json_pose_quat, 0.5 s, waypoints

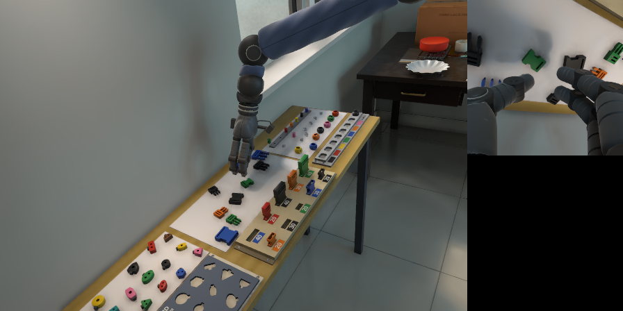R 862 -340 76, 10 27 -96, -25 94 24, 30, tips 0 -27 177, 15 25 178, -15 25 178. Base. Camera 304 387 691, 53 -66 -53, -83 -54 -16
{"arm": {"position": [0.862, -0.340, 0.076], "rotation": [0.069, -0.120, 0.982, 0.129], "gripper": 0.030, "thumb": [0.000, -0.027, 0.177], "index": [0.015, 0.025, 0.178], "middle": [-0.015, 0.025, 0.178]}, "base": [0.000, 0.000, 0.000]}

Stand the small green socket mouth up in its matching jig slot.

{"arm": {"position": [0.858, -0.350, 0.082], "rotation": [0.036, 0.255, 0.905, 0.339], "gripper": 0.029, "middle": [-0.015, 0.026, 0.178]}}
